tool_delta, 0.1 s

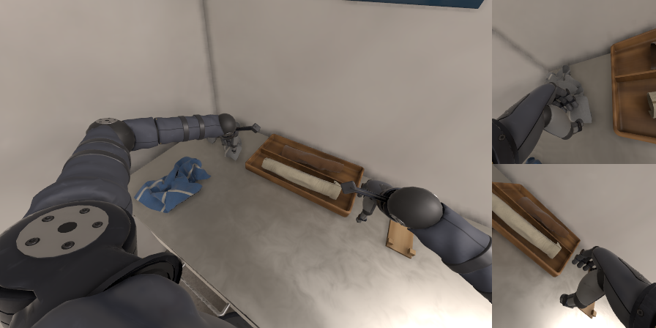R 334 479 297, 4 100 8, 43 -9 90, 68, tips 16 5 124, 21 89 125, 4 89 125, -13 89 121, -27 88 110. L -50 548 635, 1 100 3, -1 3 -100, 25, tips 15 -27 123, 21 -67 125, 4 -68 125, -12 -69 122, -27 -71 109. Base. Head 34 46. Camera 1482, 0 72 70, 100 0 0

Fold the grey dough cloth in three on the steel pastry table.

R500500500500500500501t500500500i500500500m500500500r500500500l499503499 L503501520498499494496t500499500i500500500m500500500r500500500l500500500 B500500500 E499500
